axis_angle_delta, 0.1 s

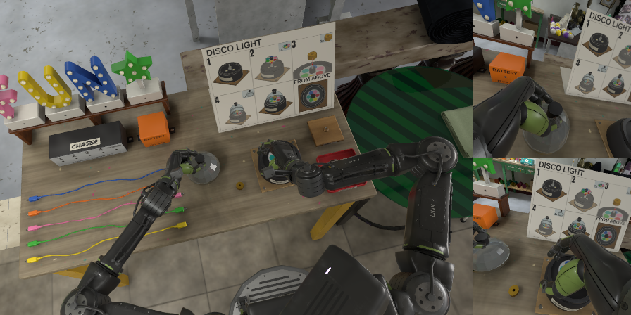R 479 5 119, 18 44 -88, 98 -20 10, 46, tips 15 17 124, 24 78 126, 6 79 125, -10 40 65, -21 39 59. L 543 192 92, 22 -76 -61, -96 -28 0, 10, tips 15 -29 124, 15 -63 126, 6 -45 63, -10 -43 56, -22 -42 51. Base. Camera 81 135 1084, 41 -5 -91, -21 -98 -4

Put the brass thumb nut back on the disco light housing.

right position: -0.5 2.0 0.0; rotation: -0.73 0.10 0.67 9.7; gripper: 4.9; thumb: 0.0 -0.2 0.0; index: 0.0 0.1 0.0; middle: 0.0 -0.1 0.0; ring: -0.1 0.0 0.1; little: 0.0 0.0 0.1
left position: 0.0 0.0 0.2; rotation: -0.47 -0.88 -0.05 0.2; gripper: 0.0; thumb: 0.1 -1.1 -0.3; index: 0.2 1.1 -0.3; middle: 0.0 0.0 0.0; ring: 0.0 0.0 0.0; little: 0.0 0.0 0.0
base: 0.0 0.0 0.0
